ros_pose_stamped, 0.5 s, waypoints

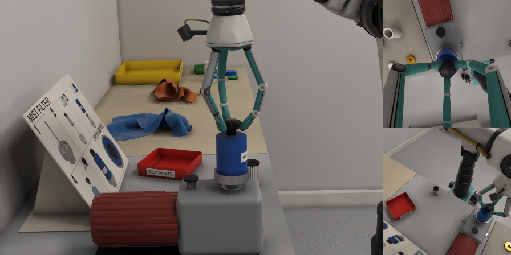R 448 273 263, -1 0 -100, -72 -69 1, 29, tips 0 -21 198, 18 12 199, -18 10 199. Camera 508 1305 577, 1 -96 -30, -100 0 -3
pose: {position: {x: 0.4484, y: 0.2732, z: 0.2628}, orientation: {x: 0.919, y: -0.394, z: -0.004, w: 0.002}}
gripper: {position: 0.0292}
thumb: {thumb_x: 0.0000, thumb_y: -0.0206, thumb_z: 0.1981}
index: {index_x: 0.0181, index_y: 0.0116, index_z: 0.1990}
middle: {middle_x: -0.0183, middle_y: 0.0102, middle_z: 0.1988}

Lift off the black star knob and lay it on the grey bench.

pose: {position: {x: 0.4484, y: 0.2728, z: 0.2661}, orientation: {x: 0.980, y: 0.198, z: 0.002, w: 0.001}}
gripper: {position: 0.0148}
thumb: {thumb_x: 0.0000, thumb_y: 0.0008, thumb_z: 0.1910}
index: {index_x: -0.0100, index_y: -0.0084, index_z: 0.1860}
middle: {middle_x: 0.0107, middle_y: -0.0051, middle_z: 0.1863}
